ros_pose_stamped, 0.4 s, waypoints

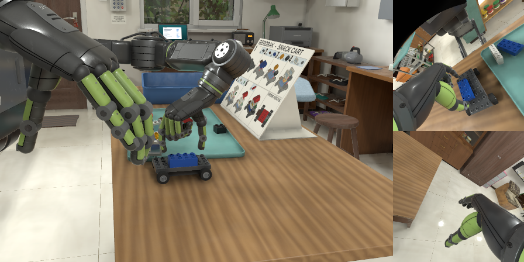R 402 -423 1046, 1 0 -100, 100 0 1, 96, tips 15 -12 123, 21 106 124, 4 106 125, -13 107 122, -28 104 102. L 466 37 878, 1 0 -100, 96 29 1, 48, tips 15 -3 124, 15 -89 125, 6 -44 71, -10 -41 63, -21 -39 58. Base. Camera 528 -783 1180, -4 95 -31, 100 4 2
right_pose: {position: {x: 0.4019, y: -0.4233, z: 1.0461}, orientation: {x: 0.707, y: 0.707, z: 0.003, w: 0.004}}
right_gripper: {position: 0.0960}
right_thumb: {thumb_x: 0.0150, thumb_y: -0.0120, thumb_z: 0.1231}
right_index: {index_x: 0.0211, index_y: 0.1056, index_z: 0.1242}
right_middle: {middle_x: 0.0040, middle_y: 0.1063, middle_z: 0.1253}
right_ring: {ring_x: -0.0125, ring_y: 0.1067, ring_z: 0.1216}
right_little: {little_x: -0.0281, little_y: 0.1044, little_z: 0.1022}
left_pose: {position: {x: 0.4660, y: 0.0373, z: 0.8778}, orientation: {x: 0.597, y: 0.803, z: 0.001, w: 0.004}}
left_gripper: {position: 0.0482}
left_thumb: {thumb_x: 0.0149, thumb_y: -0.0032, thumb_z: 0.1243}
left_index: {index_x: 0.0153, index_y: -0.0891, index_z: 0.1253}
left_middle: {middle_x: 0.0064, middle_y: -0.0438, middle_z: 0.0715}
left_ring: {ring_x: -0.0102, ring_y: -0.0409, ring_z: 0.0633}
left_little: {little_x: -0.0214, little_y: -0.0392, little_z: 0.0575}
base: {forward: 0.0000, left: 0.0000, turn_left: 0.000}

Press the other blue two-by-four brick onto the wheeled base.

right_pose: {position: {x: 0.4023, y: -0.4233, z: 1.0458}, orientation: {x: 0.707, y: 0.707, z: -0.001, w: 0.000}}
right_thumb: {thumb_x: 0.0149, thumb_y: -0.0120, thumb_z: 0.1231}
left_pose: {position: {x: 0.4660, y: 0.0370, z: 0.8841}, orientation: {x: 0.598, y: 0.802, z: -0.002, w: 0.004}}
left_gripper: {position: 0.0460}
left_thumb: {thumb_x: 0.0150, thumb_y: -0.0050, thumb_z: 0.1243}
left_index: {index_x: 0.0153, index_y: -0.0886, index_z: 0.1253}
left_middle: {middle_x: 0.0064, middle_y: -0.0436, middle_z: 0.0744}
left_ring: {ring_x: -0.0101, ring_y: -0.0400, ring_z: 0.0661}
left_little: {little_x: -0.0214, little_y: -0.0397, little_z: 0.0585}
